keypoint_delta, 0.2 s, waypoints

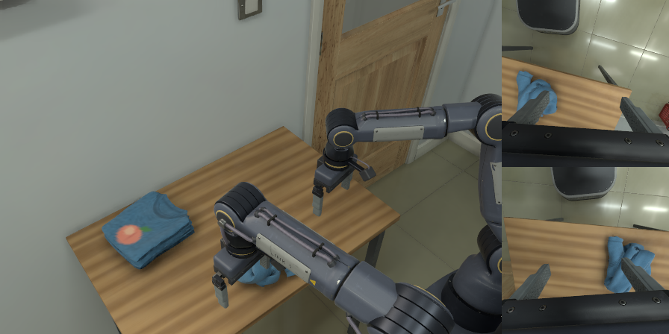R 182 872 797, 0 100 0, -68 0 -73, 110. L -32 814 520, 0 100 0, -68 0 -73, 110. Base. Camera 1105, -2 69 72, 100 2 0

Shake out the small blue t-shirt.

R498501501501500499501500499 L498501501500500500500500500 B534517501
